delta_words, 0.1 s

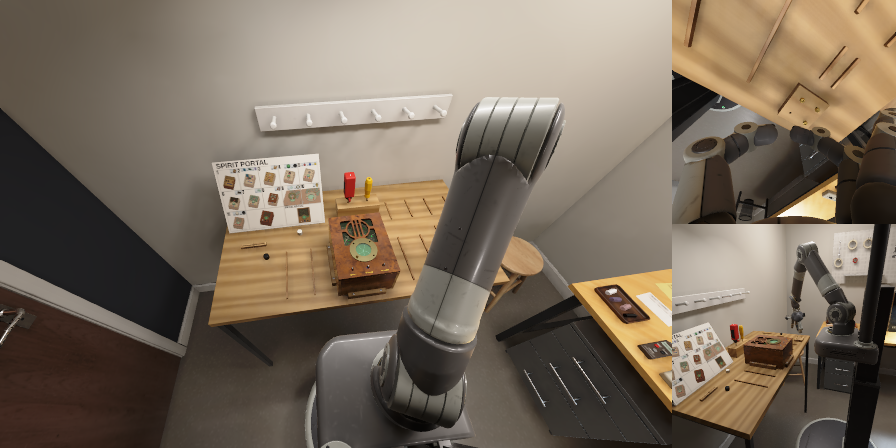R 466 730 430, 10 99 -9, 78 -2 63, 14, tips 0 -20 158, 30 122 159, 0 17 161, -30 124 157. Base. Head -5 50. Camera 822, 0 77 64, 100 0 0

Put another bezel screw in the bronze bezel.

R right 36 down 17 away 1 tipaway 0 close 1t500501500i500503497m500500500r500500501 B500500500 E500500
